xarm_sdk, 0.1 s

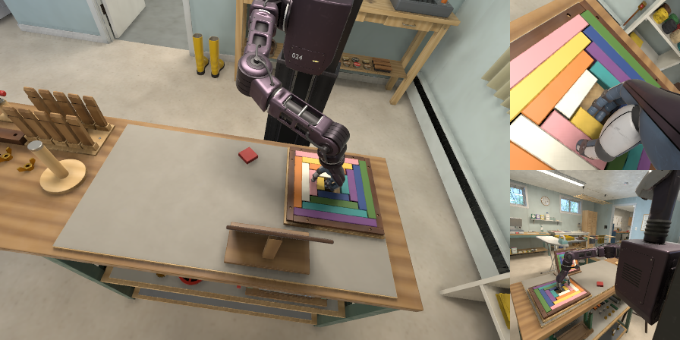R 450 167 49, 7 -33 -94, -20 92 -34, 33, tips 13 17 104, 20 62 106, 5 62 105, -8 34 55, -18 33 50. Base. Camera 928 59 665, -58 -13 -81, -33 94 9
arm.set_servo_cartesian([449.6, 166.6, 48.5, -160.3, 0.0, -167.9])
arm.set_gripper_position(345)
arm.move_thumb(12.6, 17.0, 104.5)
arm.move_index(19.7, 62.2, 105.6)
arm.move_middle(5.2, 62.3, 105.4)
arm.move_ring(-8.4, 33.5, 55.2)
arm.move_little(-17.7, 33.4, 50.0)
base.move(0.0, 0.0, 0.0)

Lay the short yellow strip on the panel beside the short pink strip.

arm.set_servo_cartesian([448.9, 170.6, 53.5, -161.6, 0.1, -167.9])
arm.set_gripper_position(320)
arm.move_thumb(12.7, 16.8, 104.5)
arm.move_index(19.3, 59.8, 105.4)
arm.move_middle(5.2, 60.1, 105.3)
arm.move_little(-17.4, 33.4, 50.1)
base.move(0.1, -0.1, 0.0)
